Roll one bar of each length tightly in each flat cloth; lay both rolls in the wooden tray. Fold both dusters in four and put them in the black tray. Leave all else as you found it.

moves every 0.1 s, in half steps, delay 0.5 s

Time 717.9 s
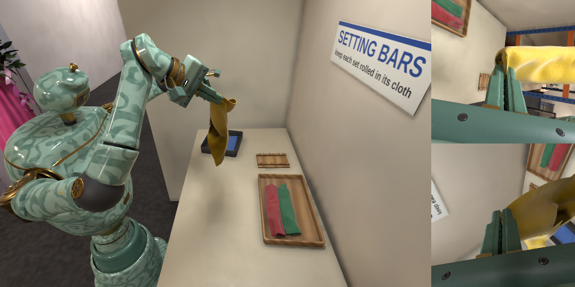C535 R499556386574561529442579480002e436575326 L496584436546547425487420442009e426589526

hold
hold
L498500504502502498503
L489510523501508486500
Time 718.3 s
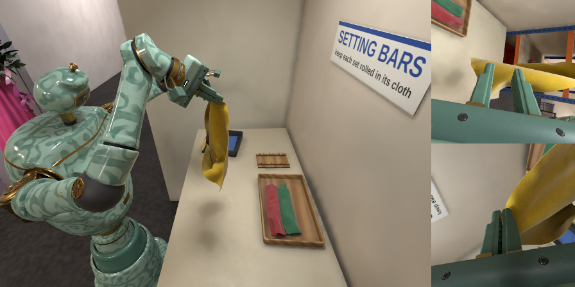C535 R499556386574561529442579480002e436575325 L496584436546547425487420442024e426589526

L481520543502516474500
L477526550502520470500
L481530543504520468500
L488532527504516468500
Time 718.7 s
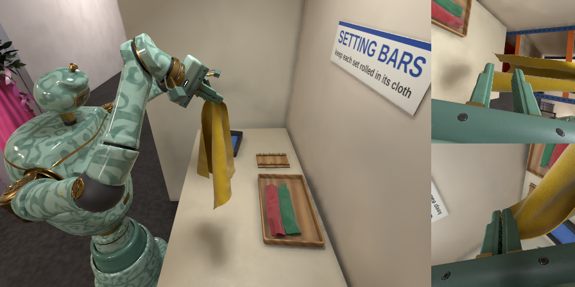C535 R499556386574561529442579480002e436575325 L496584436546547425487420442024e426589526

L493532512502514466503
L496534500502514466500
L500536496502512466500
L503538490502512464500
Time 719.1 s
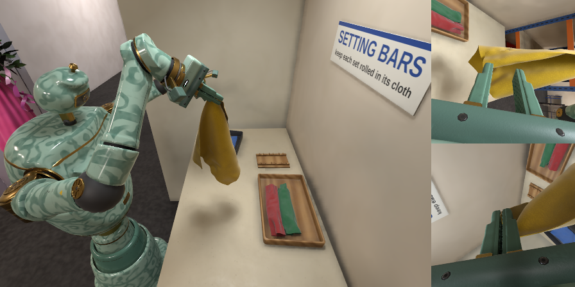C535 R499556386573561529442579480002e436575325 L493588444546541421470424443027e420595532

L503538488502512464500
L503538486502510466500
L503538486502510466500
L503540486502512464500
